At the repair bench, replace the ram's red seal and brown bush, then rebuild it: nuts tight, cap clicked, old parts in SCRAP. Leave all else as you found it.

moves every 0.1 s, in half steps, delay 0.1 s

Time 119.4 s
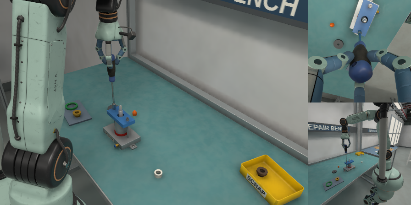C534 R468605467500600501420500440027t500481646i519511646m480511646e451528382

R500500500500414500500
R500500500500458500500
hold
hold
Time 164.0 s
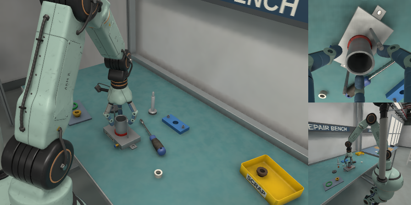C534 R475661458500600501577499563064t500460647i534520647m466520647e459536400

R500500500
hold
Rt500505500i496497500m504498500
Rt500512500i490494500m510494500
Rt500512500i490494500m510494500
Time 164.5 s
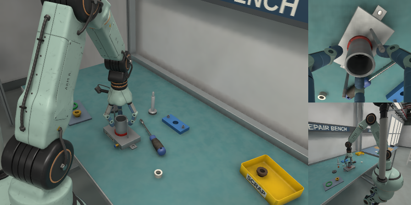C534 R475662458500600501577499563059t500463647i532519647m468519647e459536400

Rt500505498i494496498m506496498
Rt500511496i485491494m515492494
Rt500519492i476486488m524487488
R500498500t500522491i474485487m526486487
R500488500
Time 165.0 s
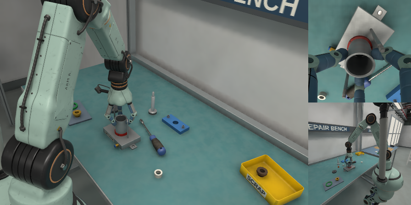C534 R475662458500600501577499563042t500471646i525514646m475514646e459536400

R500474500m524486488
R500458500
R500444500
R500428500
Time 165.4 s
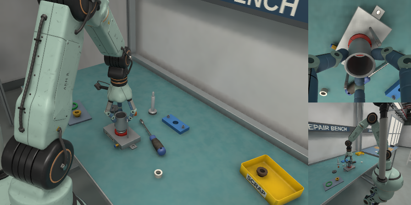C534 R475657458500600501577499563042t500472646i525515646m475514646e458534397

R500418500
R501424502
R502440508
R504468527498496501500
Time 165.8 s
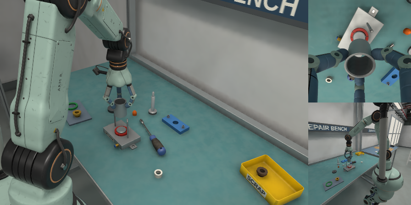C534 R475641458500600502577499563042t500472646i525515646m475514646e455530388

R507492546498492501500
R510516564500486500500
R511532577500482500500
R512542588500476500500
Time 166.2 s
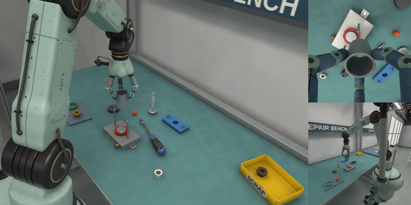C534 R476637465500600501575500567041t500472646i525515646m475514646e456532394

R513546594502472499500
R513546594502472499500
R512546592502472499500
R513544590502472499500
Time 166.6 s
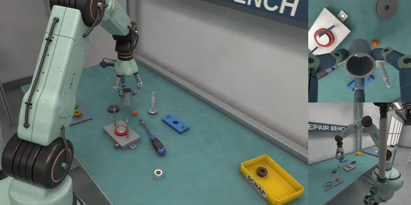C534 R479647487500600500559500581041t500472646i525515646m475514646e460543412

R511542586502474499500i476484487
R511540577502478499500
R509540569502482499500
R509538558502488499500
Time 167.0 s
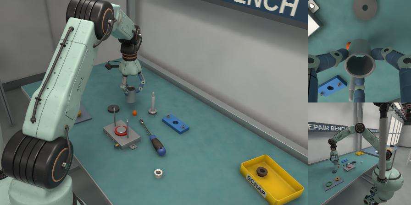C534 R481656505500600500543500590041t500472646i525514646m475514646e463558428

R507538546502492499500
R504538531503494501500
R503536519
R502530508
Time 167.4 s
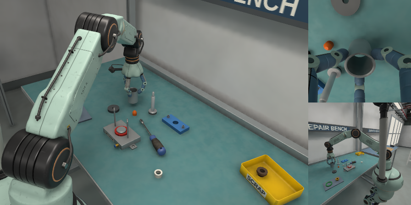C534 R483664514500600500536500593041t500472646i525514646m476514646e464570436

R501524502
R500514500
hold
hold
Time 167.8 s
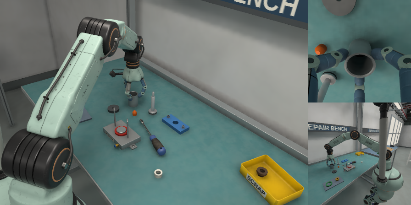C534 R483670516500600500536500593041t500472646i525514646m476514646e464573438

Rt500516494i480487490m520489491
Rt500506498i492495497m508495497
Rt500499500i501500500m499500500
Rt500497500i502501500m498501500
Rt500496500i504502500m496502500
Rt500490500i509505500m491506500
hold
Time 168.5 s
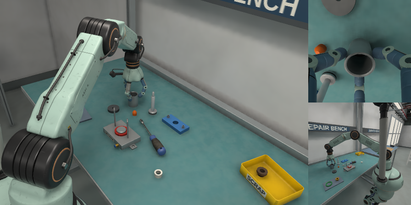C534 R483670516500600501536499593048t500468646i528516646m473515646e464573438

Ri505504500
hold
hold
hold
hold
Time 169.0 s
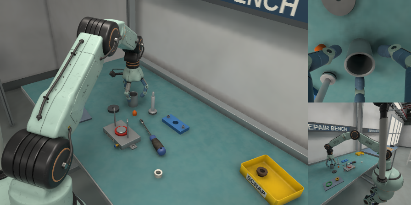C534 R483670516500600501536499593066t500459646i535521646m465521646e464573438

R500498500
R500482500m500500501
R499460498
R498446492500498500500
R497442481
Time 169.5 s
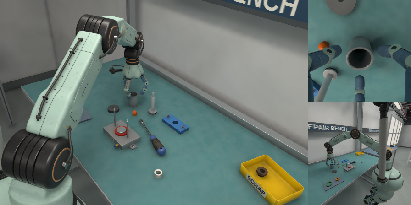C534 R483664516500600501536499593066t500459646i535521646m464521647e464571437

R495446458500492500500
R491454431500486500500
R489464410499478498500
R486472400497472499500
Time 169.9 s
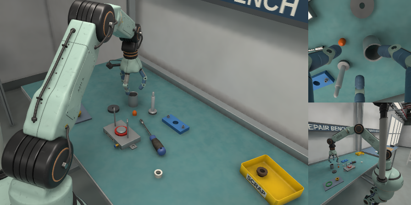C534 R481654505500600502528498596066t500459646i535521646m465521647e463558428

R484474396498470501500
R484474396498468501500
R485476398498468501500
R485476398498470501500
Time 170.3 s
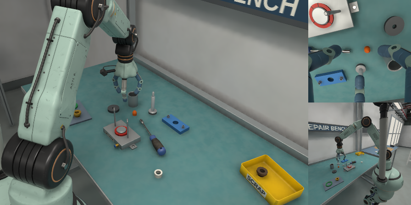C534 R478648482501600502505498600066t500459646i535521646m465521647e460542411

R486480404498474501500
R487488410498478501500
R491504431498484501500
R492524453496490502500
